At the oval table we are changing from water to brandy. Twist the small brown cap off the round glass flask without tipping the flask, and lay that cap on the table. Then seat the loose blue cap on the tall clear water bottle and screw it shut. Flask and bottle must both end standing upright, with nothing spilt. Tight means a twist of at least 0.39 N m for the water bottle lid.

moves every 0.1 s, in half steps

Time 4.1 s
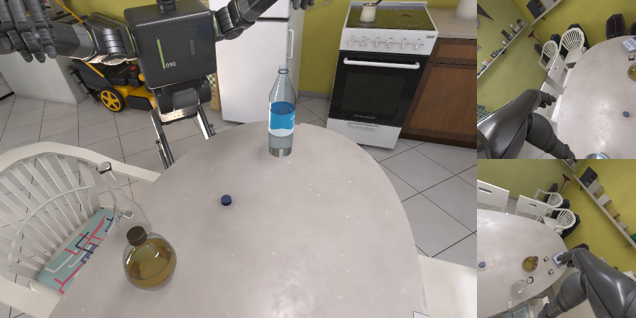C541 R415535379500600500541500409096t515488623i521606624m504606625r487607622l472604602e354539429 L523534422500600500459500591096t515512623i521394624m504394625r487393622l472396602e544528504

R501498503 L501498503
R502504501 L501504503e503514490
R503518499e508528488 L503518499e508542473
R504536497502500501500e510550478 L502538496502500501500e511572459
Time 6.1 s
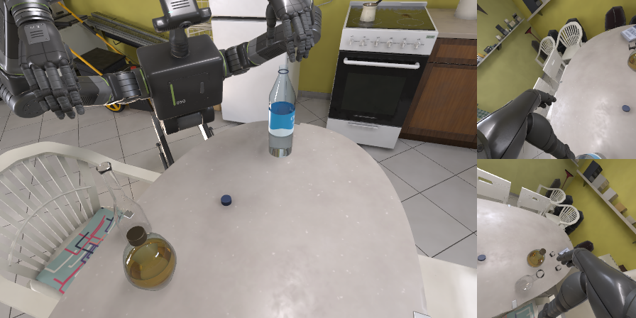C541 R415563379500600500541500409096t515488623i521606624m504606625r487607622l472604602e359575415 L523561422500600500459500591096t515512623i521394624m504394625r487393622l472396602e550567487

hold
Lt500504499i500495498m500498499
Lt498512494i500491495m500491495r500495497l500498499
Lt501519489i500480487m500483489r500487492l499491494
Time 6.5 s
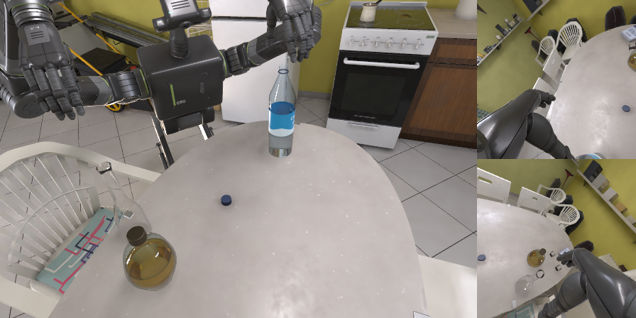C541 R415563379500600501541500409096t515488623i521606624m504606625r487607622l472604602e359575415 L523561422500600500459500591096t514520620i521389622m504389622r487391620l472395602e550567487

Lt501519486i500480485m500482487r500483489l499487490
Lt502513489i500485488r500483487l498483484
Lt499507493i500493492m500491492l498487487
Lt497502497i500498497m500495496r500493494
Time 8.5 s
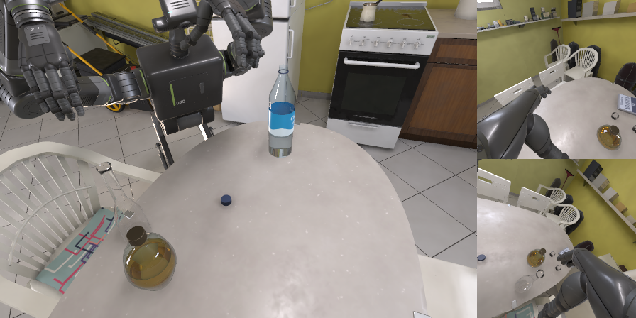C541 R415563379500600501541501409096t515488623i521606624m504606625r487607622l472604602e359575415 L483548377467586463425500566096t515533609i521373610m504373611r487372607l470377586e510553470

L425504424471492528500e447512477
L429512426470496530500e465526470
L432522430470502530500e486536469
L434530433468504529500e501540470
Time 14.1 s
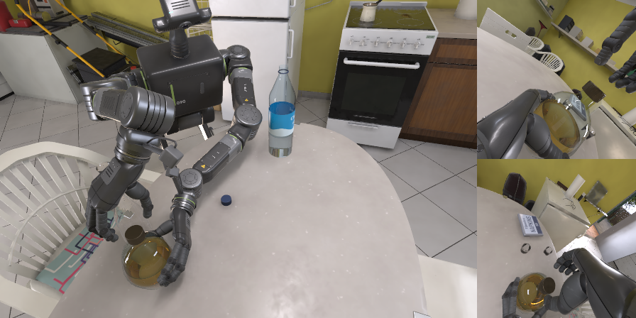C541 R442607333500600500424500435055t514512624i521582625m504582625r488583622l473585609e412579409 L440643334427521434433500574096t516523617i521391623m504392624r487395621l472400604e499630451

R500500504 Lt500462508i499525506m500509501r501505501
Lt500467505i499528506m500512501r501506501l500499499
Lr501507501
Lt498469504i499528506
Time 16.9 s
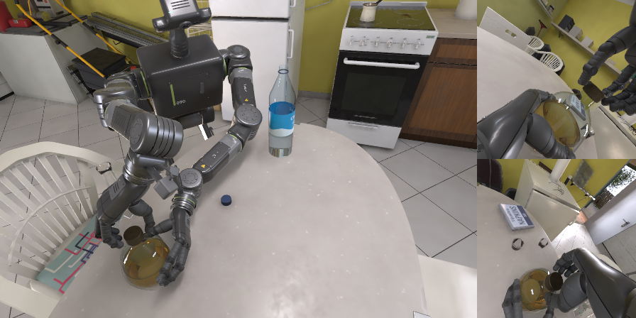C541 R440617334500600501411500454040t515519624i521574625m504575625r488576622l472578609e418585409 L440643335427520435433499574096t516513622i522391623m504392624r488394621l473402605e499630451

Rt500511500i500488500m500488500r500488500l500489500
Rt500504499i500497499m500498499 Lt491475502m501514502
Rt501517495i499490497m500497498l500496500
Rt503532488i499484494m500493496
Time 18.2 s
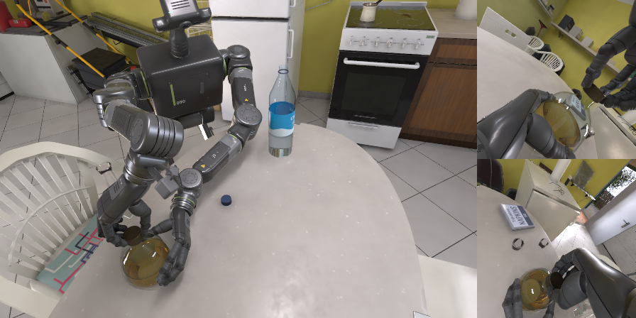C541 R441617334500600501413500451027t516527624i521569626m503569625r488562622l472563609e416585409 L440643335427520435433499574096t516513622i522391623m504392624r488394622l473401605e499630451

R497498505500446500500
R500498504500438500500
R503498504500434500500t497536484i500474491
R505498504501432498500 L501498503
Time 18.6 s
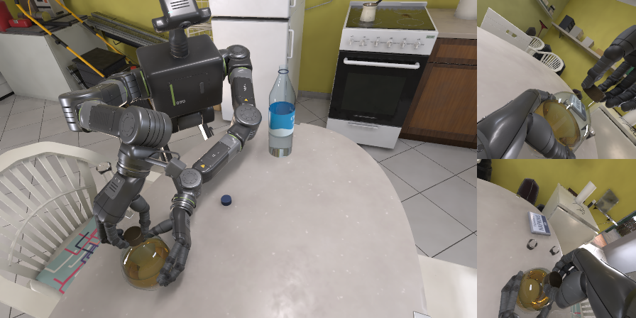C541 R440617334499600500438499422025t524528623i521569626m503567625r488562622l472563609e397583405 L440643334428520434433499574096t516513622i522391623m504392624r488394621l473401605e499630451

R502498505501422498500t491535484
R502498505501408498500 Lt491477502i498531506r503512503
R502498505501398498500t489534485
R499498506501394498500
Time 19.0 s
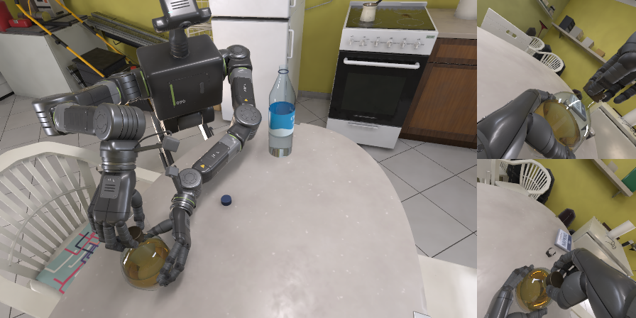C541 R441617334499600500493500400025t516529623i524567626m503571626r488562622l472563609e380586405 L440643334428520434433499574096t516513622i522391623m505392624r488394622l473401605e499630451

R497498505501394498500t498533485i496477491m502484494
R497498505501396498500t502533487i497479492m502485495
R496498503498420499500t502516495i498490497m501492498 L503498504
R497498501498458499500t502500500i501501500m499500500
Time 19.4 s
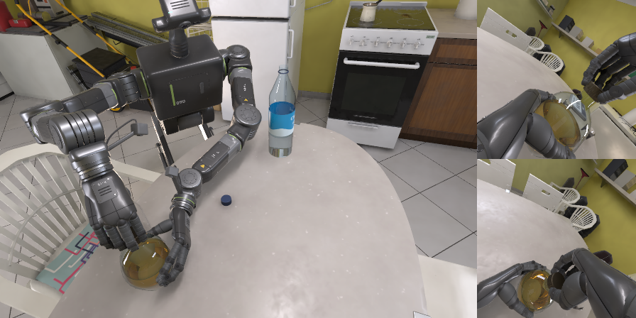C541 R441616335499600500557500418026t510527623i523566625m504571626r488562622l472563609e371591406 L440643334427521434433500574096t516513622i522391623m505392624r488394622l473400605e499630451

Rt502500500i501502500m499501500r500501500l500501500
Rt501500500i501502500m499502500r500502500l500502500 Lt492477502i497532506m501515502r502511502
Rt500499500i500502500m500502500r500503500l500503500
Rt500498499i500503500m500503500r500504500l500504500
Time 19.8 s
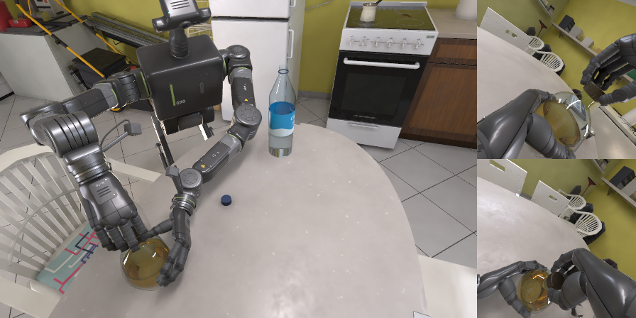C541 R441617335500600499561500421031t513525624i524569626m503574626r488564622l472565609e371591406 L440643334427520434433499574096t516513622i522391623m505392625r488394622l473400605e499630451

Rt501490500i499509500m501508500r500513500l500512500
Rt502490500i497511499r500511500l500513500
Rt502493501i497507500m501503500r500510500
Rt501498501i498501500m500498500
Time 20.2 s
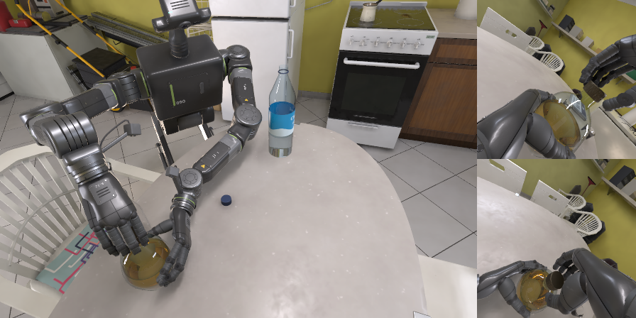C541 R440617335500600500561500421049t514516624i522579625m504581626r488576622l472578610e371592406 L440643334427520434433499574096t516513622i522391623m505392625r488394622l473400605e499630451

R501496503500512500500m500497499
R501496503500532500500
R503496504500558500500 Lt493477502r503512502
R504498502500580500500
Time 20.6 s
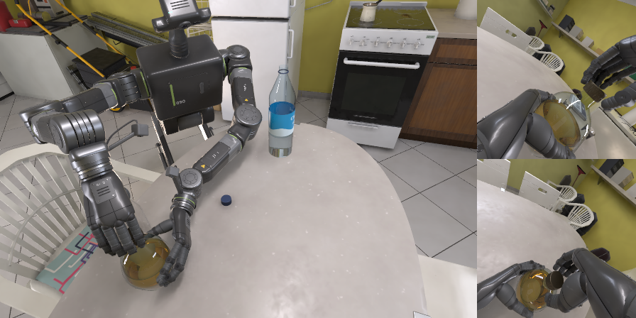C541 R440617335500600500543500410047t514516625i521578626m504578625r488578622l472579609e372590406 L440643334427520434433499574096t516513622i522391623m505392625r488394622l473400605e499630451

R504498502500594500500
R503496499500600500500
R500496500500602500500
R500496500499602502500
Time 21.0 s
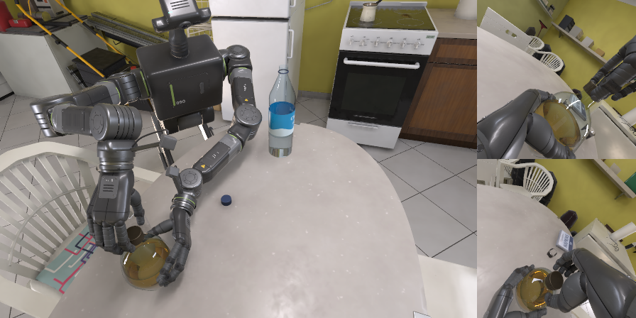C541 R441617334500600500487500401047t514516625i521578626m504578625r488578622l472579609e383585405 L440643334427520434433499574096t516513622i522391623m505392625r488395622l473400605e499630451

R500498500499598502500
R500498500499594502500
R497498501502586501500
R498498504502570501500
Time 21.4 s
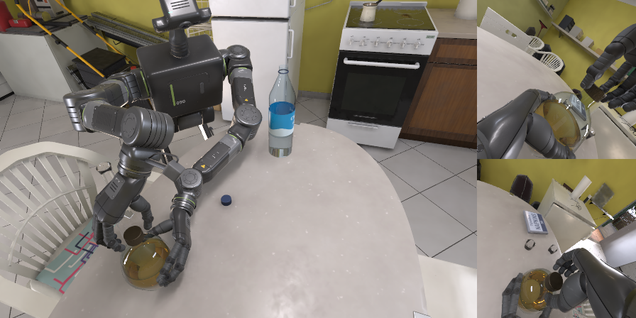C541 R440616333500600500424500436047t514516625i521578626m504578625r488578622l472579609e405584406 L440643334427520434433499574096t516513622i522391623m505392625r488395622l473400605e499630451

R499498506500548500500
R499498506499524502500
R497498505499508502500
hold
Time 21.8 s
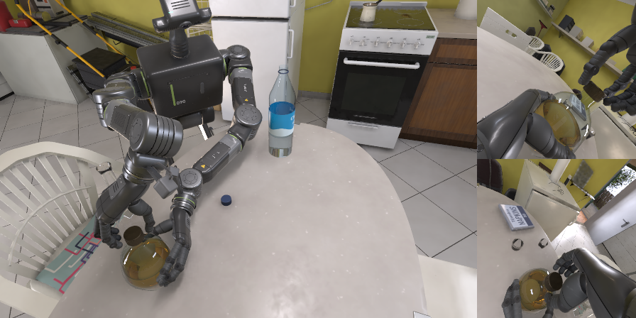C541 R440616334500600500411500454047t514516625i521578626m504578625r488578622l472579609e418585409 L440643334427520434433499574096t516513622i522391623m505392625r488395622l473400605e499630451

Rt501505500i500495500m500496501r500495500l500496500
Rt501511500i500489500m500491501r500490500l500491500
Rt500512500i500487500m500488500r500487500l500489500
Rt500503499i500498499m500498499r500494500l500494500
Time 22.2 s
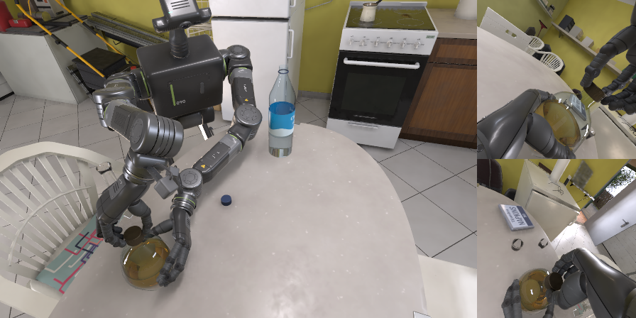C541 R440616333500600500411500454031t515523625i521569626m504570626r488569622l472571609e418585409 L440643334427520434433499574096t516513622i522391623m505392625r488395622l473400605e499630451

Rt501514496i499494498m500498498r500497500l501497500 Lt494476502
Rt503529489i499486495m501495497
Rt504539484i499479494m501490497
Rt504536485i499479493
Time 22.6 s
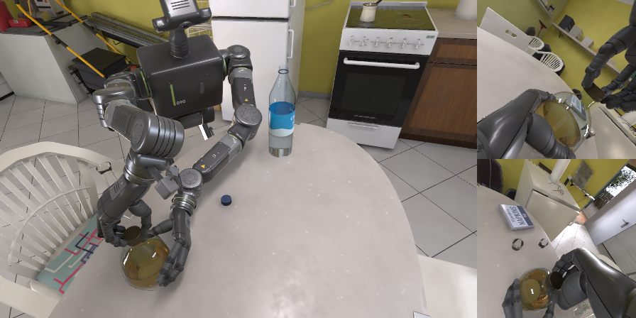C541 R441617334500600500411500454028t516527623i521570625m504570625r488566622l473568609e418585409 L440643334427521434433500574096t516513622i522391623m505392625r488395622l473400605e499630451

R498496504500494500500t504536485i499477492m500488496r500498500l500498500
R498496504500476500500
R500496504500458500500
R497496505501450498500
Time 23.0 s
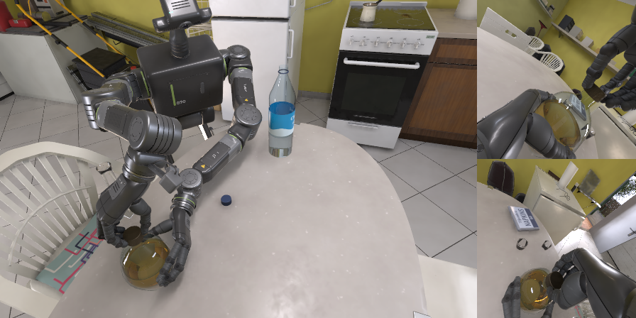C541 R441617334499600500419499441027t516527624i521569625m503569625r488564622l473567609e409584407 L440643334427521434433500574096t517513622i522391623m505392625r488395622l473400605e499630451

R499496506501442498500
R502496505500424500500
R502496505500408500500
R499496506501398498500
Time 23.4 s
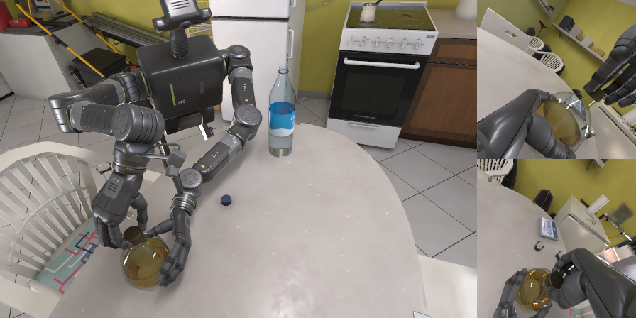C541 R441617334499600500456500410027t516527624i521569625m503569625r488564622l473566609e390584405 L440643334427521434433500574096t517513622i522391623m505392625r488395622l473400605e499630451

R499496506499398497500
R501496507498398499500
R502496505500398500500t502535484
R502496505501396498500
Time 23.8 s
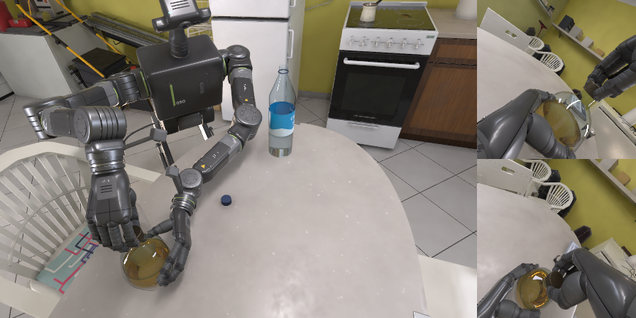C541 R440616335499600500524500403027t516528624i521570625m503569625r488564622l473566609e374588406 L440643334427521434433500574096t517513622i522391623m505392625r488395622l473400605e499630451

R502496505499412497500t501522493i499486497m501493498
R502496505499448497500t501504500i500497500m500498500
R502496505t501499500i500501500m500501500r500501500l500501500
R502498505500496500500t501499500i500501500r500502500l500502500
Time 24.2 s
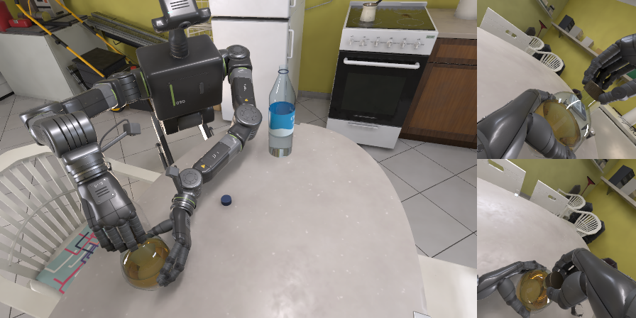C541 R440616335500600500560500420030t516526624i521571626m503571625r488564622l473567609e371591406 L440643334427521434433500574096t517513622i522391623m505392625r488395622l473400605e499630451

Rt501499499i500502499m500502499r500503500l500503500
Rt501498500i500502500m500502500r500503500l500503500
Rt500491500i500507500m501507500r500510500l500511500
R501496503i500507500m501509500r500511500l500511500
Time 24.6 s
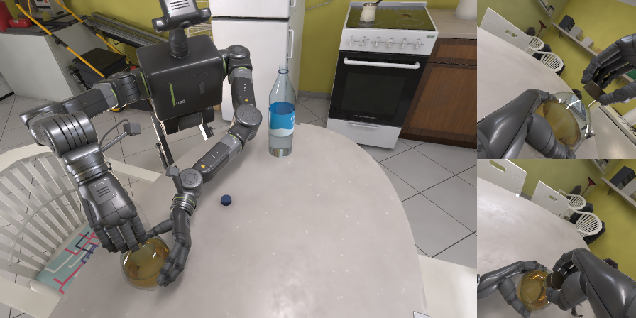C541 R440616335500600500561500421037t516523624i521575625m503574625r487569622l473572610e371591406 L440643334427520434433500574096t517513622i522391623m505392625r488395622l473400605e499630451

Rt499493500i500504500m501505500 Li498533506m501514501r502511502
Ri500499500m501500500
R501496503500508500500i500498500m500497500
R501496503500526500500
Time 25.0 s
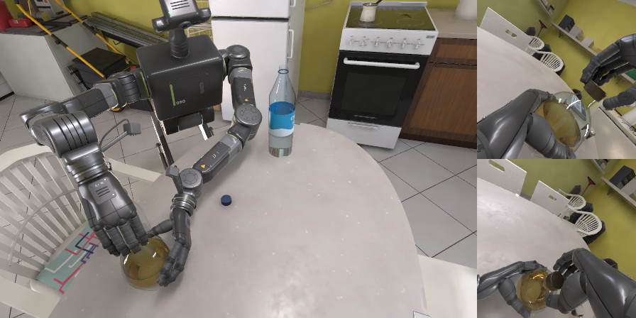C541 R440616335500600500560500420047t516516624i521578625m504578625r487578622l473580610e371591406 L440643334427520434433499574096t517513622i522391623m505392625r488395622l473400605e499630451

R501498503500548500500
R502498501500574500500
R502498501500592500500
R503496499499600502500
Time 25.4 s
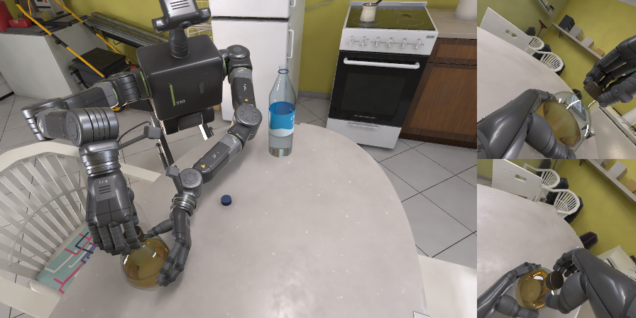C541 R440616335500600500518500402047t515516624i521577625m504577625r487578622l473580609e375588406 L440643334427520434433499574096t517513622i522391623m505392625r488395622l473400605e499630451

R503496499499600502500
R502496501499602502500
R499496502500600500500
R499498502500596500500
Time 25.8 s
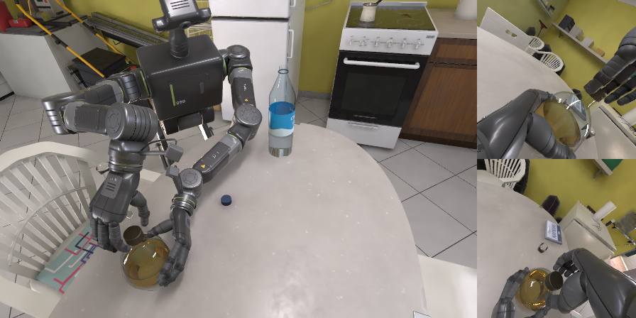C541 R441616334500600500451500413047t515516624i521577625m504577625r488578622l473580609e392584405 L440643334427520434433499574096t517513622i522391623m505392625r488395622l473400605e499630451

R497498501502588501500
R499498502501572503500
R500498504501554503500
R499498506499534502500
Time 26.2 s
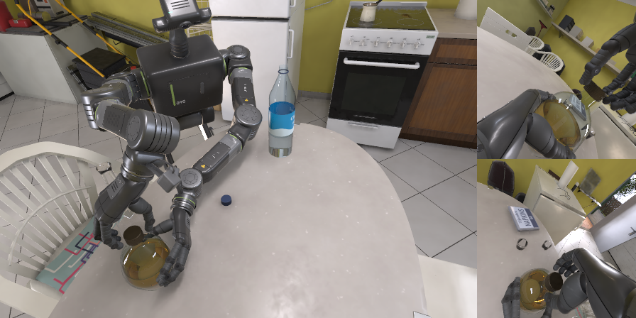C541 R440616333500600501414500449047t515516624i521577625m504577625r488578622l473580609e414584408 L440643334427520434433499574096t517513622i522391623m505392625r488395622l473400605e499630451

R499498506
hold
Rt500502500i500498500m500498500r500497500l500499500
Rt500507500i500492500m500493500r500492500l500494500
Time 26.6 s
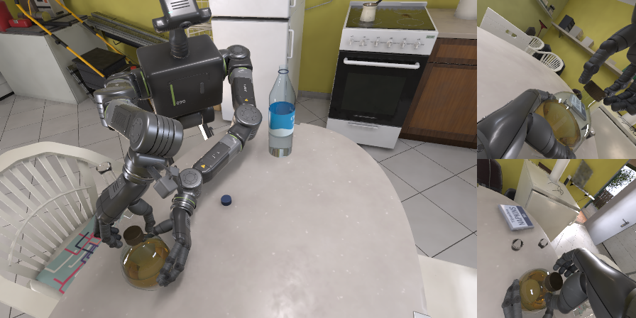C541 R440616333500600500411500454046t515516624i521577625m504577625r488577622l473580609e418584409 L440643334427521434433499574096t517513622i522391623m505392625r488395622l473400605e499630451

Rt500511500i500488500m500489500r500487500l500489500
Rt500511500i500489500m500489500r500494500l500490500
Rt500508500i500498500m500496500r500494499l500496500
Rt500504499i500496499m500500499l500495500
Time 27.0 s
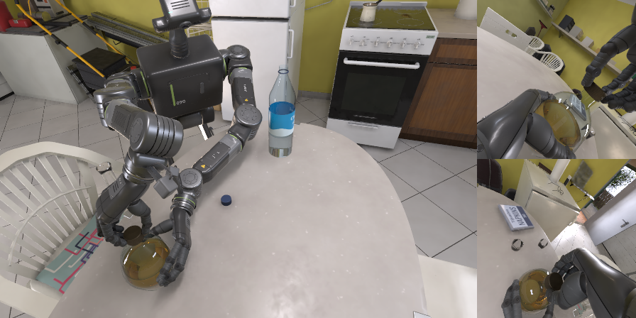C541 R440616333500600500411500454030t516523625i521569626m503568626r487567622l473569610e418584409 L440643334427520434433499574096t517513622i522391623m505392625r488395622l473400605e499630451

Rt501520494i499488496m501496498r500497500 Li497534506r502510502
Rt503533487i499480493m501491496
R500498504500498500500t503537484i499478492m501489496
R500498504500484500500t503537485i499476492m500487496r500498500l500499500
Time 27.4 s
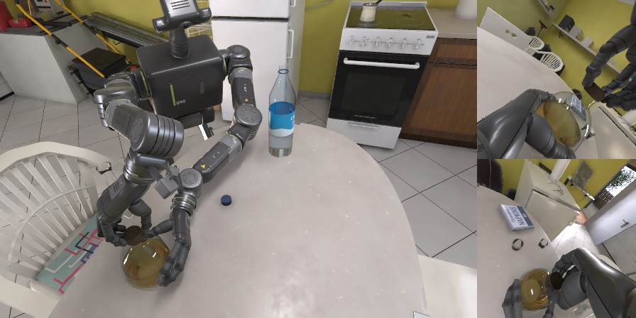C541 R441616333500600500411500454028t516526624i521569625m504569625r488564622l472566610e419585409 L440643334427521434433499574096t517513622i522391623m505392625r488395622l473400605e499630451

R499498506500466500500t503536485l500498500
R497498505500454500500r500498500
R499498506500448500500t503535485
R502498505501434498500
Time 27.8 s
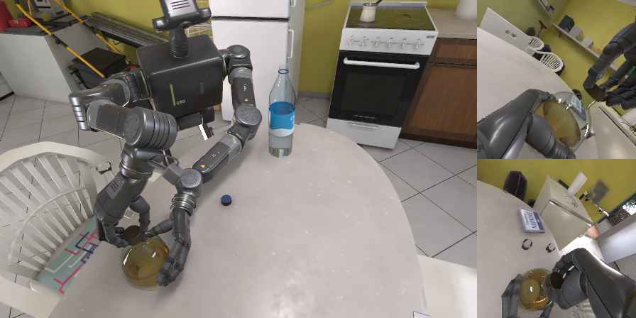C541 R441616334499600500427499431027t516527624i520569626m503569625r488562622l472564610e403583406 L440643334427521434433500574096t516513622i522391623m505392625r488395622l473400605e499630451

R502498505501414498500t502533487i500477493m501488496
R499498506501402498500t502532487
R501498507500398500500t501531488i500478493
R501498507500398500500t501529489m501489496
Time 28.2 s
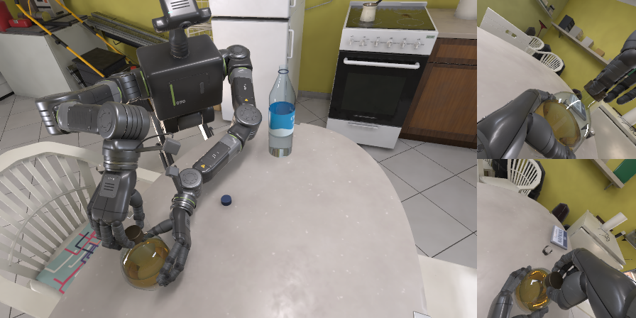C541 R440616334499600500482500402027t516527624i522569626m503569625r488562622l472564610e383585405 L440643334427521434433500574096t516513622i522391623m505392625r488395622l473400605e499630451

R502498505500398500500t501528490i499479494
R501498507501396498500t501527490
R501498507501400498500t501526491i498480494
R500496504501430498500i498481494
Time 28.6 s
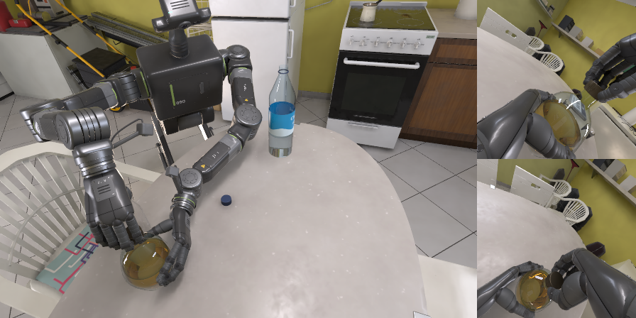C541 R440616335499600500548500413028t514527624i522569626m503570625r488562622l472564610e372590406 L440643335427520434433500574096t516513622i522391623m505392625r488395622l473400605e499630451

R501494503t504524492
R501490503500492500500m501489497
R503488504
R501488503t504526491m501489496
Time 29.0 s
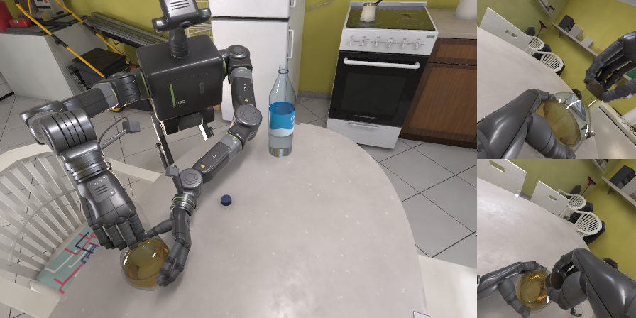C541 R440615335500600500561500420028t515526624i521568626m503569626r488562622l472564610e372591406 L440643334427520434433500574096t517513622i522391623m505393625r488395622l473400605e499630451

hold
hold
Rt503528490i499480493
hold
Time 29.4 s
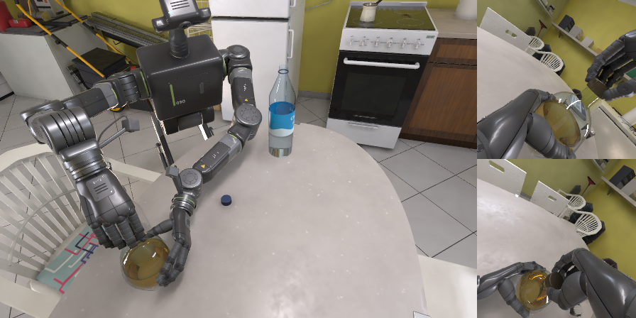C541 R440614335500600500561500420028t515526624i521568626m503569625r488562622l472564610e372590406 L440643334427521434433499574096t517513622i522391623m505393625r488395622l473400605e499630451

hold
Rt503530489m501489496
Ri499479493
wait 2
R503488504
R503478504
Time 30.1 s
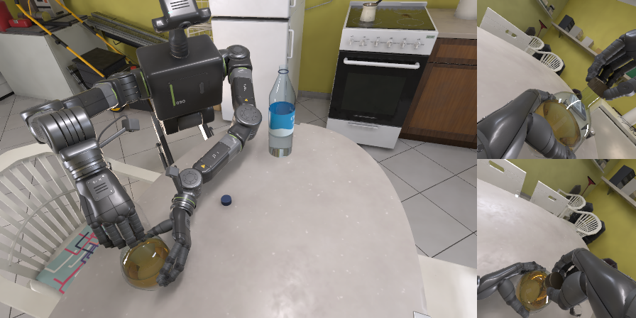C541 R441613335500600500561500420028t515526624i521568626m504569625r488562622l472564610e372590406 L440643334427521434433499574096t517513622i522391623m505393625r488395622l473400605e499630451

R501456507
R499440515 Lt496482503i498524505m500511501r502507502
R496426540498506499500 Lt498494502i499509503m500504501r501502501l500499500
R494424568500510500500 Lt500501500i500499500m500499500r500499500
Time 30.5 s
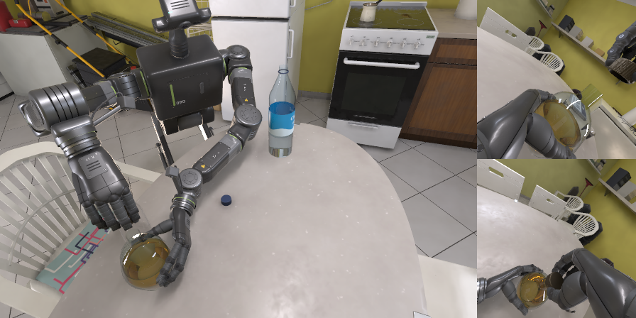C541 R440602340500600500559500419028t515526624i521568626m504569625r488562622l472564610e373586407 L440643334427521434433500574096t516516622i522391623m505392625r488394622l473400605e499630451

R490428591500514500500e461464526 Li500499499m500499499r500499499
R489438601500514500500 Lt500498501i500499499m500498499r500498498l500498499
R488452609500514500500 Lt500498501i500499499m500497498r500497498l500498499
R487466616502514501500 Lt501500500i499496497m500494497r500494497l500495497
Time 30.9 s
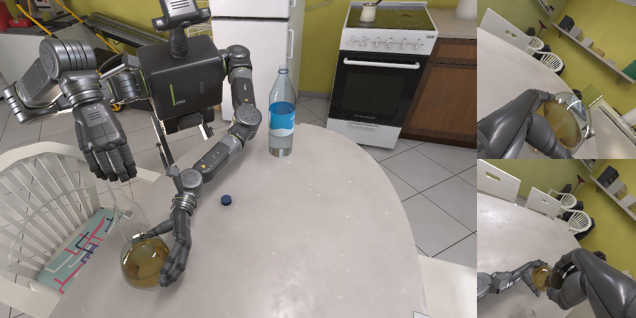C541 R438591360500600499551499414028t515526624i521568626m504569625r488562622l472564610e364579412 L441643334427521434433500574096t516520620i522387621m505389623r488391620l472398603e499630451

R488480618502514501500 Lt500507495i499491492m500490493r500489493l500489493
R488492618502514501500 Lt504511491i498488488m499490492r500486491l499486489
R488500618502514501500 Lt499515488i499483482m499488490r500486490l498484486
R488508618502516501500 Lt496508493i500490492m499491493
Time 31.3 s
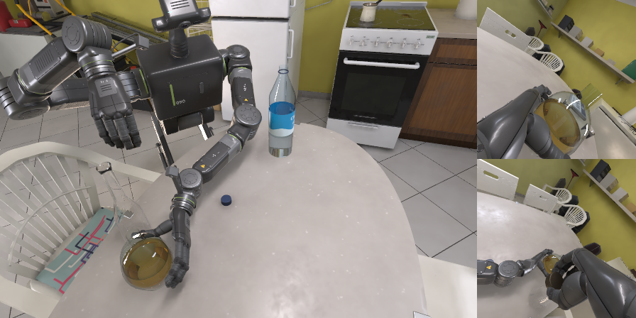C541 R435590383500600499542499409028t515526624i521568626m504569625r488562622l472564610e356578416 L440643334427521435433500574096t518533611i521372607m504376613r488376610l472384593e499630451

R489526616502516501500e474496517 Lt497502498i500498500m500495497r499496496
R491546607502518501500e475498515 Ll499496496
R493572583502518501500 L501490503l499496496
R494592564502518501500 L502482501
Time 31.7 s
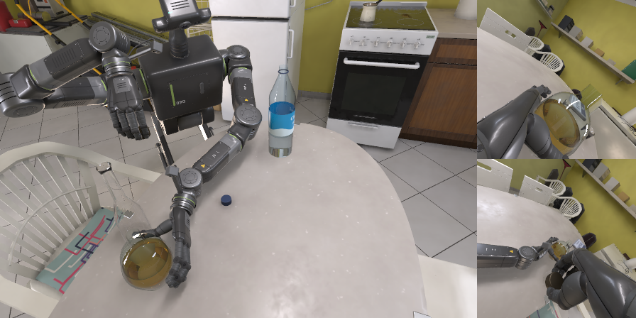C541 R433601402500600499530499405028t515526624i521568626m504569625r488562622l472564610e351577419 L440642334427521434433500574096t516533610i521373610m504373612r487373608l471379588e499630451

R497608539502516501500 L503470499i500501501
R499614520502516501500 L504454497
R501616507502516501500e500538487 L503432495e501452489
R500614504502514501500e502538486 L502416492e499440488
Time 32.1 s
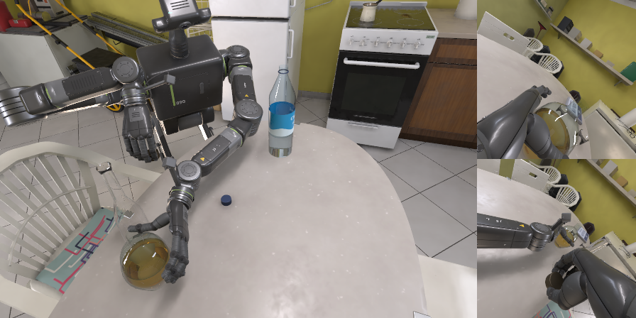C541 R432624405499600500519500402028t515526624i521568626m504569625r488562622l472564610e351584416 L441633333427520434433500574096t516533610i521374611m504373612r487373608l470378587e500625450

R500614504500514500500e506542483 L502402492e496432489
R500614504500514500500e511548481 L502398496e495432491
R501602503500512500500e513544482 L501390498e494430495
R503584504500508500500 L501388503e493430497
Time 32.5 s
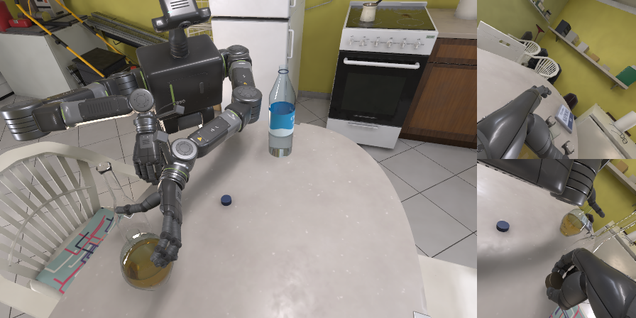C541 R432646405499600500510500401028t515526624i521568626m504569625r488562622l472564610e353592413 L441612331427520434433500574096t516533610i521374611m504373612r487373608l470378587e500611448

R501566503500506500500 L502386505e492430498
R501550503 L505386509501500498500e492430503
R501538503500502500500 L505394513e494436504
R501526503 L506408516501500498500e495440506
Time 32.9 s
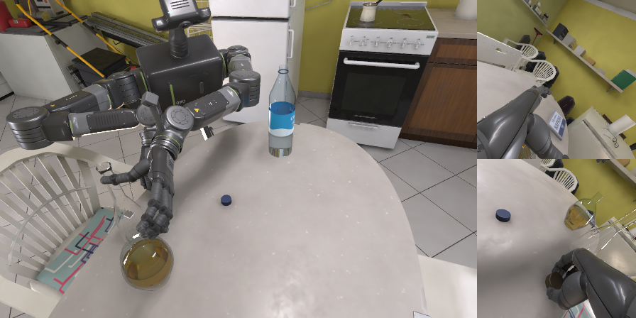C541 R433656405500600500508500400028t515526624i521568626m504569625r488562622l472564610e354598411 L441591333427521435433500574096t516533610i521374611m504373612r487373608l470378587e500597448

R501516503 L507432512e497450507
R502508501 L506452510e495464506
L503480508
hold
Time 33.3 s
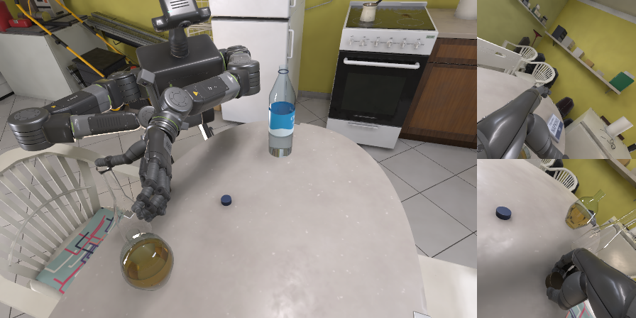C541 R433658405500600500508500400028t515526624i521568626m504569625r488562622l472564610e355599411 L442583334428522435433500574096t516533610i521374611m504373612r487373608l470378587e500589450

L501500503
hold
R499502502
Rt502516496i500490498m500494499 L502492505501500498500t499494504i500506505m500506505r500504504l501505506
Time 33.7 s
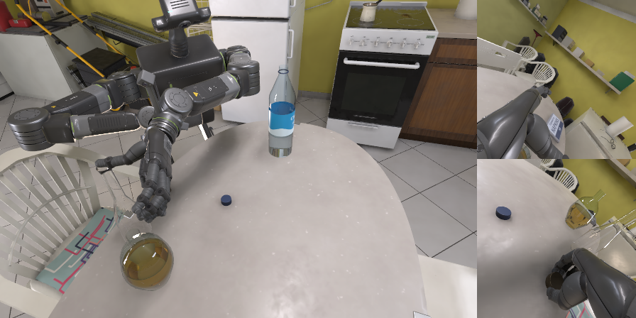C541 R433658405500600500508500400028t515526624i521568626m504569625r488562622l472564610e355599411 L442583334428522435433500574096t516533610i521374611m504373612r487374608l470378587e500590450

Rt500501500i500500501m500500501 L507482508502498496500t499490507i500512509m500512509r500510508l502510510
Rt500499500i500501500m500501500r500501500l500501500 L513462515505498494500t500488508i500513509m500513509r500511509l501511510
Rt500499500i500502500m500502500r500502500l500502500 L519440525509496491500t500492505i500514509m500513508r500512508l501511509
Rt500499499i500502499m500502499r500503500l500503500 L527416535512494488500i500513507m500513506r500512507l500511507e506440520
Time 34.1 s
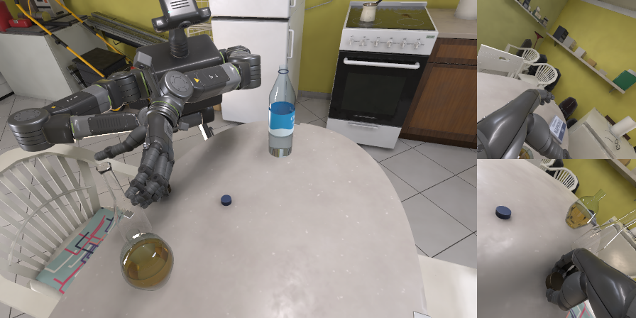C541 R433658405500600500508500400032t515523624i521570626m504570625r488563622l472565610e355599411 L445575337430528434431500573096t515521619i521390622m504389623r487387618l472391599e501585451

Rt500498500i500503500m500503500r500504500l500504500e500502500 L536404546517494484500t500497501i500513504m500513503r500512505l500509506e501420529
Rt500492500i500509500m500508500r500511500l501511500 L545404555521494479500t500496502i500513502m500512501r500512503l500510505e502418537
Rt500491500i500512500m500508500r500511500l500513500 L556412564523494475500t500492504i500511500m500511500r500511501l500506503e508426535
R501494503t500494500i500512499m500505500r500511500l500512499 L561430571525494474500t500492504m500513500r500512500l500504502e514438536
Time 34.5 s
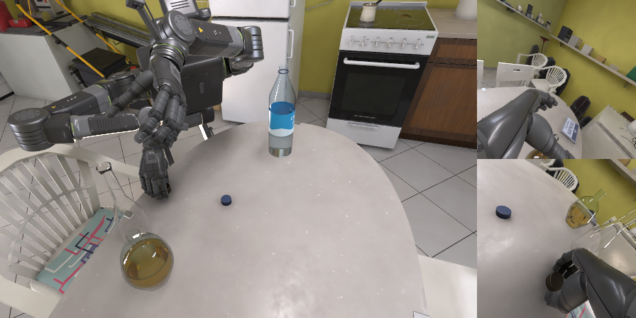C541 R432658405500600500508500400048t515516624i521579625m503578625r487574622l473577610e355599411 L455558348439547437428500569094t515515622i520407626m504404625r487402622l472402605e503569458

R501486503i500507499 L568444575528494474500t500489503i501508499m500513500r500511500e514438540
R502470501i500501500 L571454578531494473500t500489502i500505500m500511500r500511500e513442542
R501454503i500496500 L574462582531494473500t500491501i500506500m500505500r500505500e515452538
R501452503t500501500 L571474583531496473500t500490500i500506500m500503500r500504500l501501501e518462533
